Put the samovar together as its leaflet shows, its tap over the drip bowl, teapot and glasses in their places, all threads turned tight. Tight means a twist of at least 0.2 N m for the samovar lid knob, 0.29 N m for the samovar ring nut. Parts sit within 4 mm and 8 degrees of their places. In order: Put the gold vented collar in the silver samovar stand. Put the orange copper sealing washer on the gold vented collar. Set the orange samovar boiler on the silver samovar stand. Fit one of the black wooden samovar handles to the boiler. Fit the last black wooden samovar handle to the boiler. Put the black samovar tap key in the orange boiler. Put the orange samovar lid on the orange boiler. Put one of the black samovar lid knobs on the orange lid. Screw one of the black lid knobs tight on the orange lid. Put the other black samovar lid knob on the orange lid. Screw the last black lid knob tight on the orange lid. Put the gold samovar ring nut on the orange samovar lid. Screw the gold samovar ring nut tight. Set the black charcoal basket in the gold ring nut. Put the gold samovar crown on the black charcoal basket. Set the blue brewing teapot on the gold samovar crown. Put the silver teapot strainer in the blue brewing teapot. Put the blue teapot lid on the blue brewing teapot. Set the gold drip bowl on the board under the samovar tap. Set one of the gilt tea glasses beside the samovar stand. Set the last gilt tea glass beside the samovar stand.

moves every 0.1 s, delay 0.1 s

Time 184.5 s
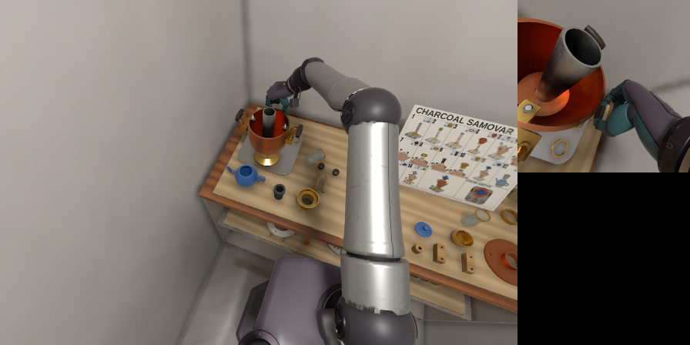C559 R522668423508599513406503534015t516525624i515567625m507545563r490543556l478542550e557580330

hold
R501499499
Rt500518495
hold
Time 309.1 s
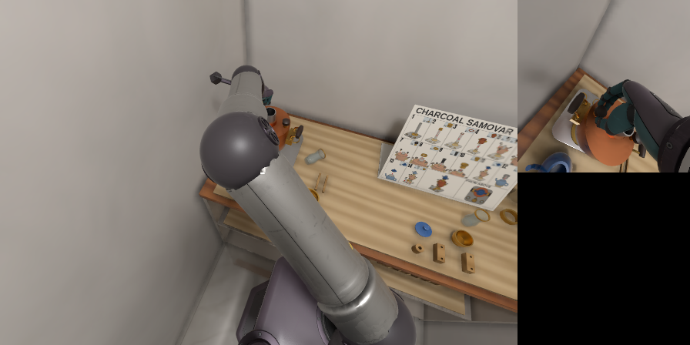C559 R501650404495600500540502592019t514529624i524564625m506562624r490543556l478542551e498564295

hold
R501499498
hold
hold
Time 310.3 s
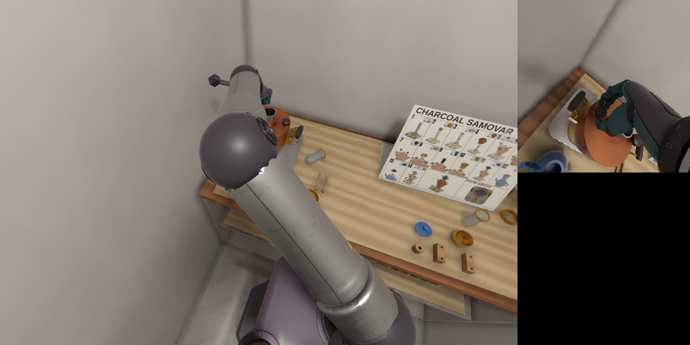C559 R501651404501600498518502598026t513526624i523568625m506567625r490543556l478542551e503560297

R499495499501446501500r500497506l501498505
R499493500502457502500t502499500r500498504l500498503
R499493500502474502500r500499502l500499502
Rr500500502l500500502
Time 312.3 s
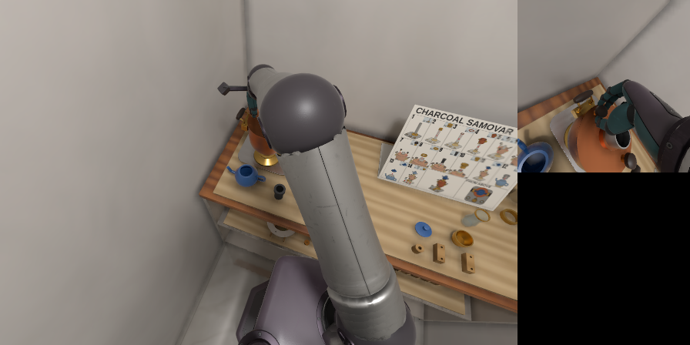C559 R500650404499600499495501600019t515530624i524564625m506564625r490540561l479540555e515554300

R501498499501565499500l500501498
R500498498501554498500r500501497l500501498
R500499498501533498500l500501498
hold
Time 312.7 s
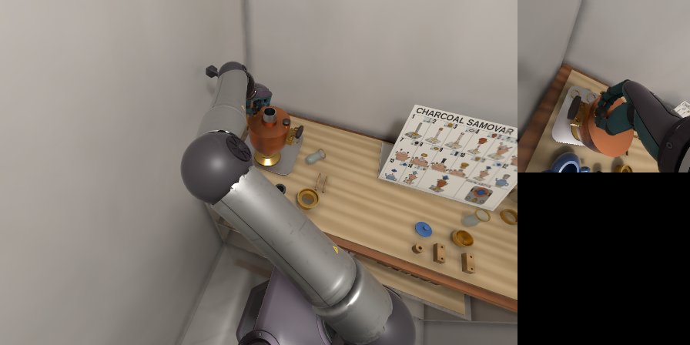C559 R500650404499600500560501580019t515530624i523564625m506564625r490540558l479540553e491572295

hold
Ri499490497r499501499l500501499
hold
Rt501513496i499494498m500494498r500501500
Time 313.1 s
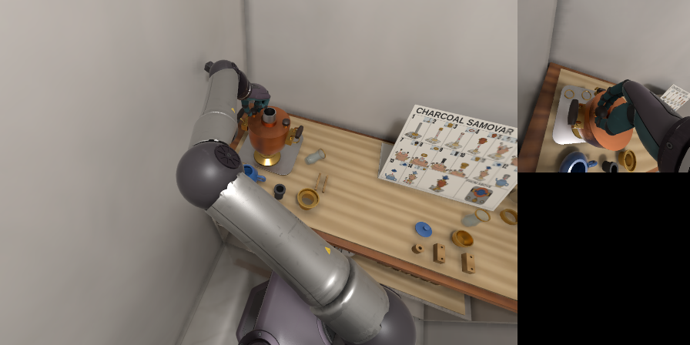C559 R500650404500600500569500572019t515530624i524564625m506564625r490541556l478542551e489576295

R501498498t500503500i499499500m500498500r501500500l500499500
R501498499500493500500t500498500i499502500m500502500r501499501
R501498499500471500500t500496500i500503500m500503500l500499501
R502499499500451500500i500503500
R502500498500441500500
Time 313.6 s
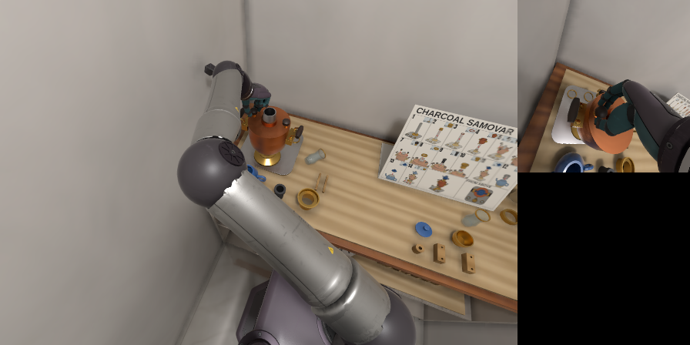C559 R500650404500600499556501583025t515526624i524567625m506566625r491540557l478541551e491574295

R501500497500440500500i500501500m500501500r500500501
R499499498501442501500m500501500r499500503l501499504
R498497499501444501500m500501500r499499504l501499503
R498495499502447501500m500501500l500500503
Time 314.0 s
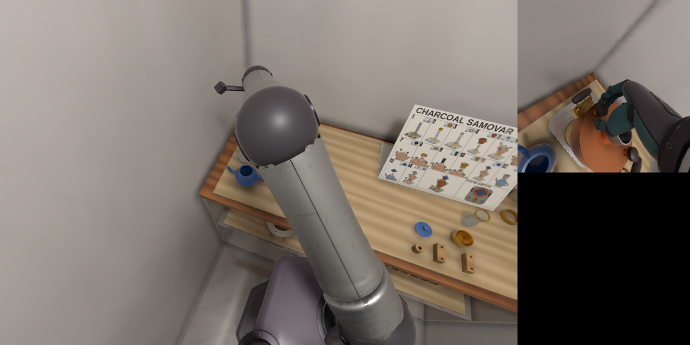C559 R501651403501600498491502600028t515526624i524569625m506568625r490540559l478540554e512555300

R499493500502461502500r500500502l500500502
R500493500502477502500r500500502
hold
Rr500500502l501499502
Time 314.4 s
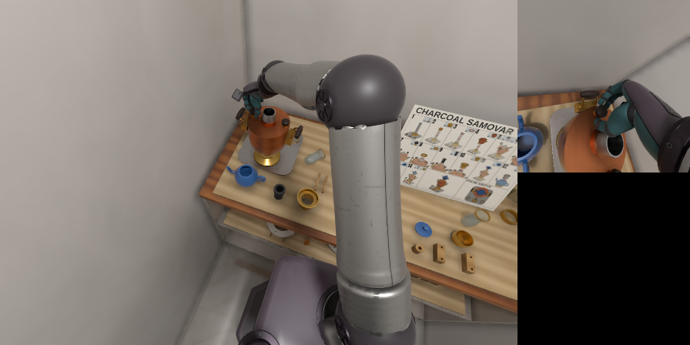C559 R500650403501600500451500587028t515525624i524568625m506568625r490540562l478540556e537551308

Rr500500502l501499502
Rr500500502l501499502
Rt500504500i500496500m500495500r500501502l500500502
hold
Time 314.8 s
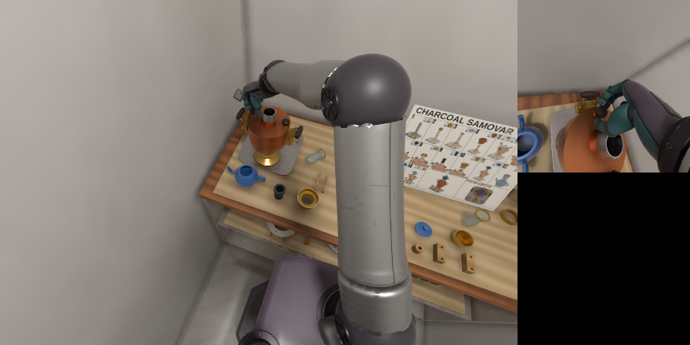C559 R500649404500600500450500586028t515525624i524568625m506568625r490540565l479539558e539551309

R500499498500501500500i500496500m500495500
Rt500499500m500500499
R501499498500501500500t500506498i499498499m500496498l500500499
R501499498500501500500t501514496i499494498m500493497r500500497l500500497
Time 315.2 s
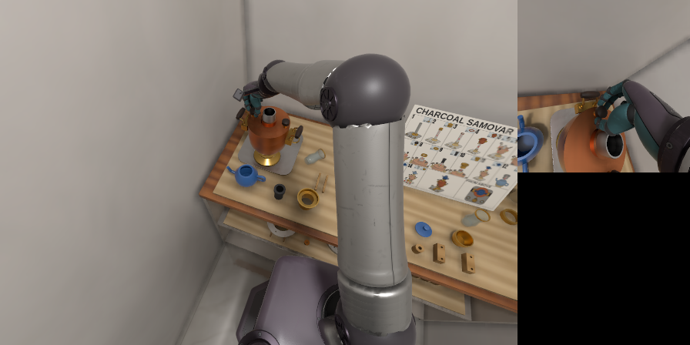C559 R500649404500600500450500587023t515527624i524565625m506566625r490540566l479539560e538551309

R501499498500507500500t502521493i499490497m499489496l501500497
R501500498500523500500t502519494i499490497r500500497
R501500498500538500500t502517495i499491497r500500497l501501498
R500500498500548500500t501512497i498493498m500492497l501501498
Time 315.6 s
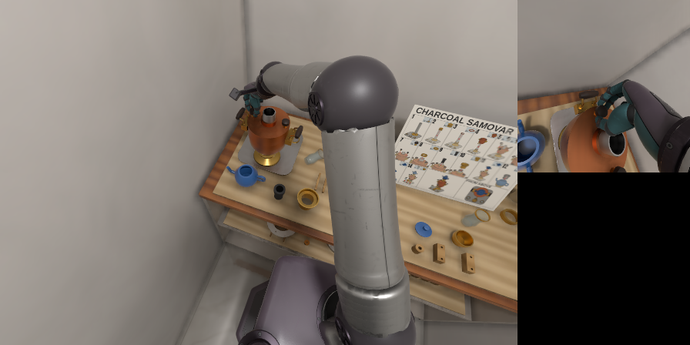C559 R500650403500600500463500593019t515530623i524564625m506565625r490540563l479539557e534551307

R501499499500552500500t502515496i498492498m500491497r500500497l500500498e402532467
R501499499501554499500t502517494i498491497m500490496r500500497l500500498
R501498499501555499500t502518494l500500498
R500498499501556498500i499490497r500501497l500501498
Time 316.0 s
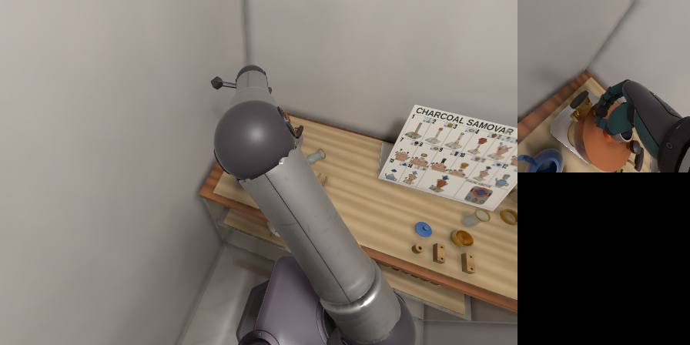C559 R500650404499600499522501598019t516530623i524565625m506564625r490540559l479540554e505558297

R500498498501551498500l500501498
R500499498501535498500
hold
Rt501514496i498493498m500492497r499501499l500501499
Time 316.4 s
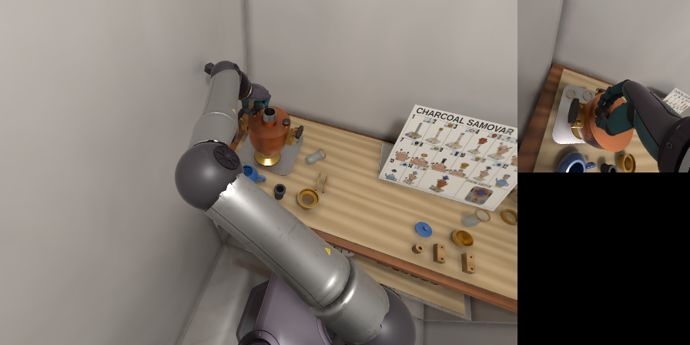C559 R500650403500600500567500574019t515530624i524564625m506564625r490541557l479541552e489576294

Rt500512497i498494499m500493498
hold
Rt500511498m500493498r500501499
Rt500505499i500497499m500497499
R501498499500499500500t501500500i500501500m500501500r500499500
R501498499500487500500t500498500i500503500m500503500r500499501
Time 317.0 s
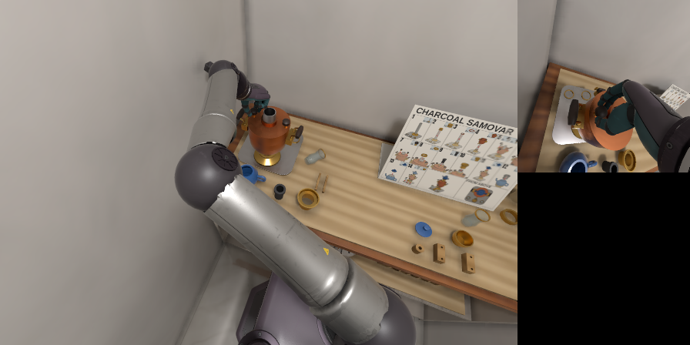C559 R500650404500600500569499572020t515529624i524565625m506565625r490543556l478542551e488577295

R501498499500470500500t500498500
R501499499500455501500
R502499499500448501500
R501499499500446501500
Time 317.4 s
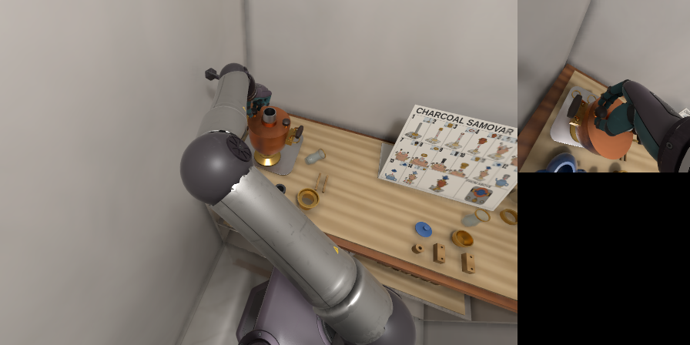C559 R500650404500600499541501591025t515527624i524567625m506568625r490541557l478542551e493569294

R500499498501446500500
R499497499501446500500
R499496499501446501500t500499500m500501500r500500502l500499501
R499494500502456501500
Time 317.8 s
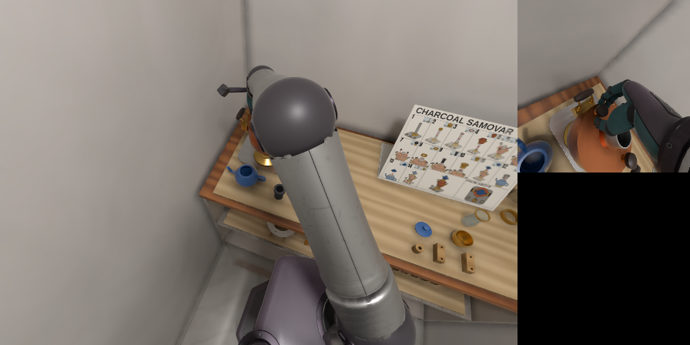C559 R500651403502600498480502598026t515527624i524568625m506568625r490541557l478542551e517554301

R500493500502472502500
Rl501500501
Rr500499503l501498502
R500498499t500499500i500501500r500499505l501499505
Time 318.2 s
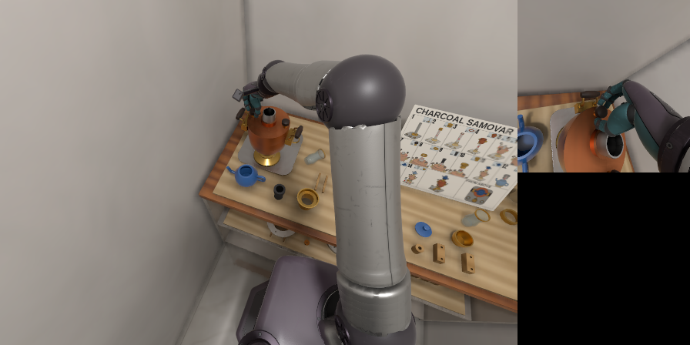C559 R500650404501600500450500587027t515526624i524568625m506568625r490541559l478541552e537551309

hold
Rt500504500i500495500m500495500r500500505l500500506
Ri500495500
R501499499500501500500i500495500m500495500
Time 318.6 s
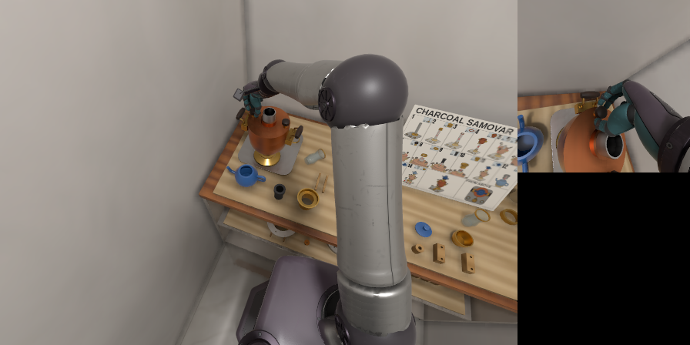C559 R500649404500600500450500587024t515527624i524566625m506566626r490540565l479539558e538551309

Rt500501500i500499500m500499500
Rt500508498i499496499m500496498r500500499l500500499
R501499498500501500500t501516495i499493497m500492496r500500497l501500497
R501499498500504500500t502522493i498490497m499489496
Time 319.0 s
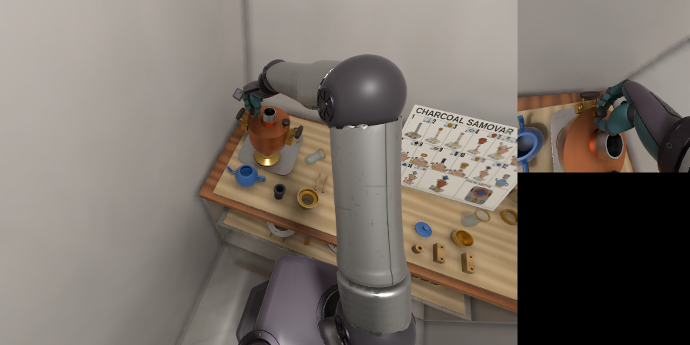C559 R500649404500600500451500587021t515528624i524564625m506565625r490540565l478539559e538551309

R500500498500518500500m499490496r500500497
R500500498500534500500i498490497r500500497l501500497
R500500498500546500500m500490496
R501500498501551500500i499489497r500500497
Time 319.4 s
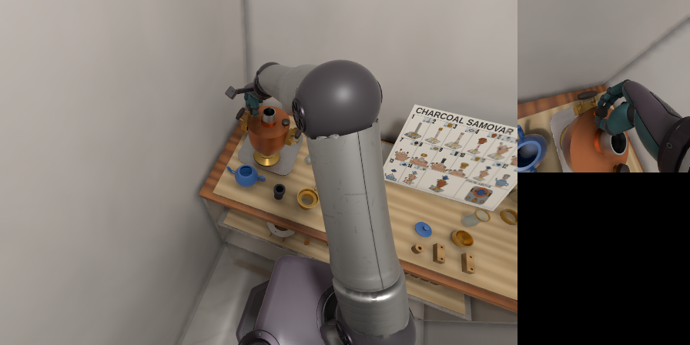C559 R500650404500600499472501596019t515530624i523564625m506564625r490540562l479539556e529551306

R501499498501553499500r500500497l500500498
R501499498501555499500
R501499498501556498500r500501497l500500498e431562485
R500499498501554498500
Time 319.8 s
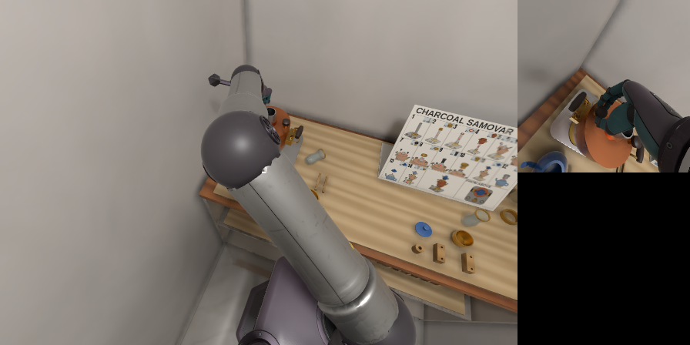C559 R500650404499600499533501595019t515530624i524563625m507564625r490540559l479539553e501561296

R500499498501540498500
Rr499501499l500501499
hold
R501499498500502500500
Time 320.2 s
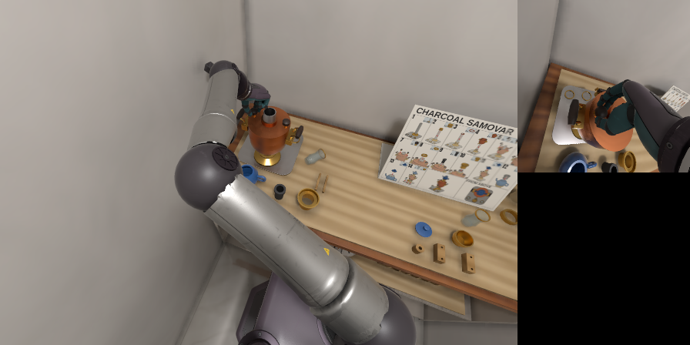C559 R500650404500600501569499573019t515529624i524563625m507564625r490541557l479540552e489577294

Rr500502499l500501499
R501499498
Rt501511497i499494498m500494498r500501500
Rt500501500i500499500m500499500r500499500l500499501
R501499498500491500500t500498500i500502500m500502500
R501499498500475500500t500496500i500504500m500504500r500499500
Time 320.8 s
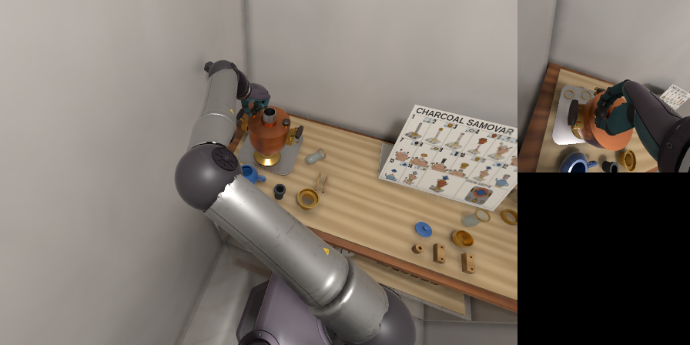C559 R500650404500600501569499572021t515528624i525564626m507565626r490542556l478541551e488577295

R501499498499459500500
R501499499500450500500
R501499499500446501500i500502500r500500501l501500501
R501499499500446501500r500499504
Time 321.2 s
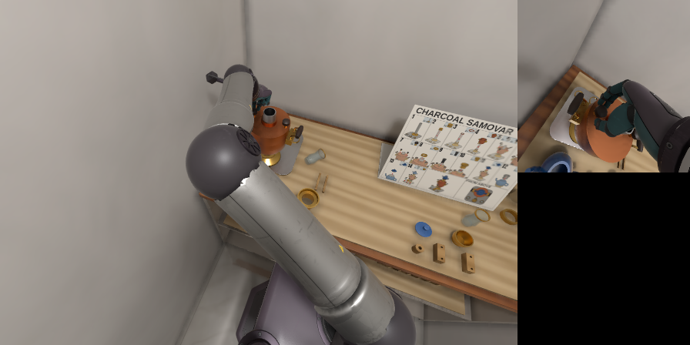C559 R500650404501600499531501595028t515525624i525567625m507568626r490542556l478540552e495566294

R500497499501446501500i499501500l501499505
R499496499501446501500r500499507
R499494500502452501500
R500493501502467501500r500500504l500500502
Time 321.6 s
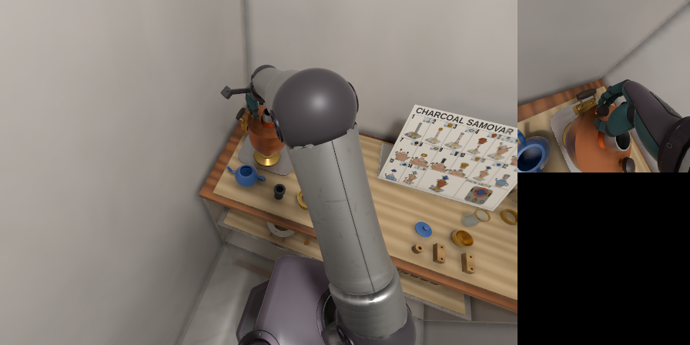C559 R500651403501600498470502595029t515525624i524569625m507569626r490540562l479539556e523552304

Rr500500502l500500502
hold
Rr500500501l500500502
hold
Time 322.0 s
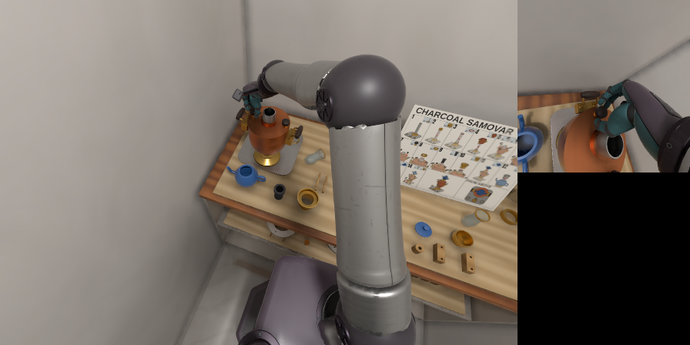C559 R500650404501600500450500587029t515525624i524569625m507569626r490540565l478539559e537551309

R501499499500500501500
hold
Rt500504500i500495500m499494500
hold
